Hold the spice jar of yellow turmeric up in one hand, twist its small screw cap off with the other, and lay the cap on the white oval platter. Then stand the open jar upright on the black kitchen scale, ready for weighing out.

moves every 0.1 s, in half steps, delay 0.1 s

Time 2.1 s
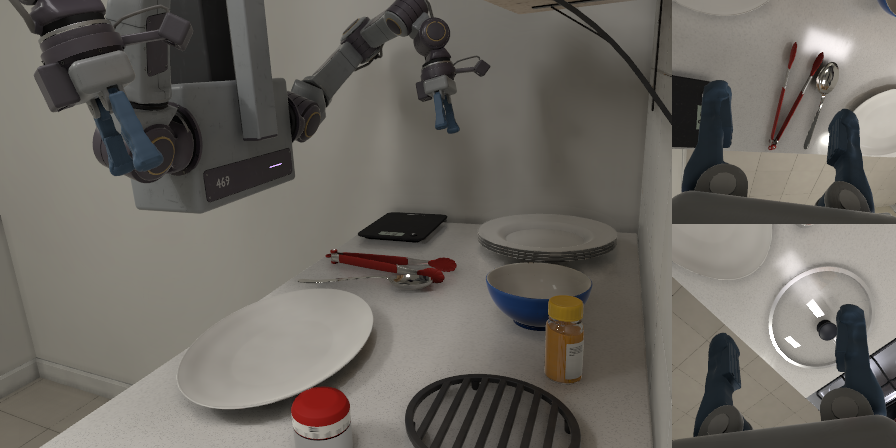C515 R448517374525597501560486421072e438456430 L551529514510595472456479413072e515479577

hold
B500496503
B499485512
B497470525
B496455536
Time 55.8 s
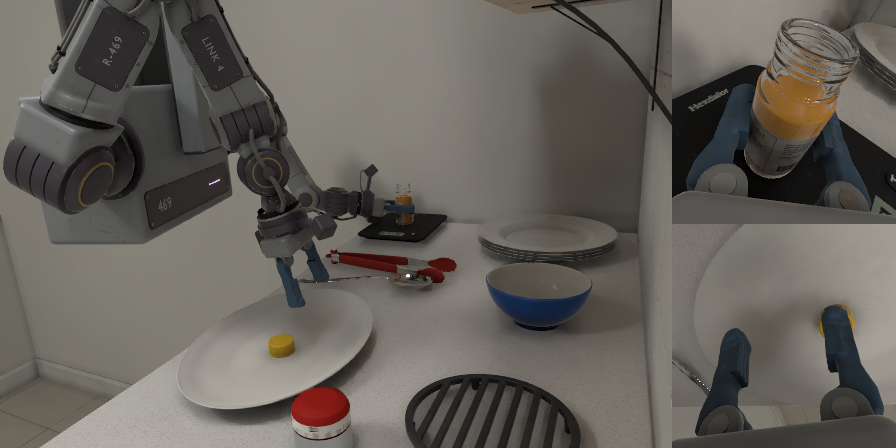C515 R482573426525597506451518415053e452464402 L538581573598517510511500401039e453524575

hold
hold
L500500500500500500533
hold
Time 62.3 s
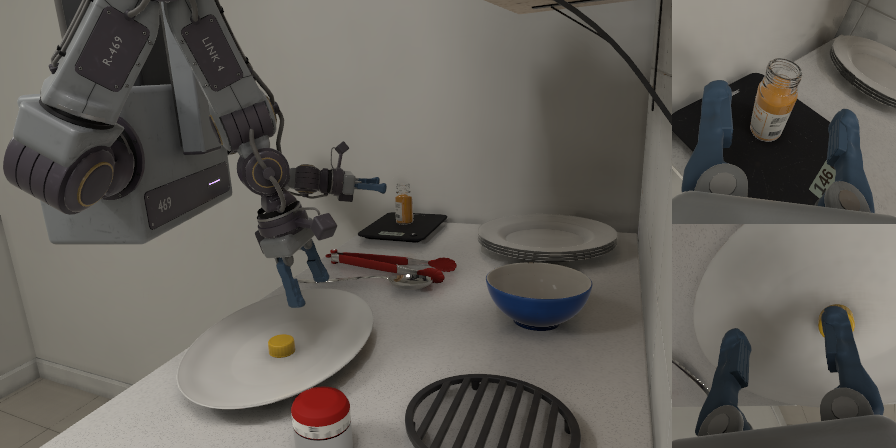C515 R482573426525597506451518415053e452464402 L521565571598517510511500401072e425516575

done
